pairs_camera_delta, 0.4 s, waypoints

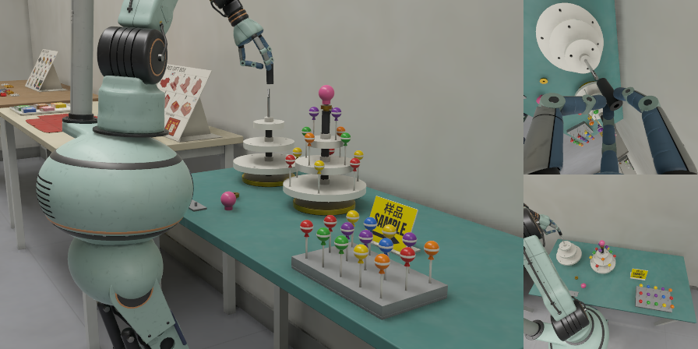R 15 -331 1892, 52 85 11, 84 -47 -28, 16, tips 0 -16 133, 16 4 149, -16 5 149. Base. Camera 499, 0 -97 -24

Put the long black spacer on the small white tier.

position x=-4 y=+6 z=+1 rotation rx=+0.4 ry=+0.3 rz=+0.7 grip=-14 thumb thumb_x=+0 thumb_y=+0 thumb_z=+1 index index_x=-14 index_y=-3 index_z=-5 middle middle_x=+14 middle_y=-2 middle_z=-6 | base forward=+0 left=+0 turn_left=+0.0
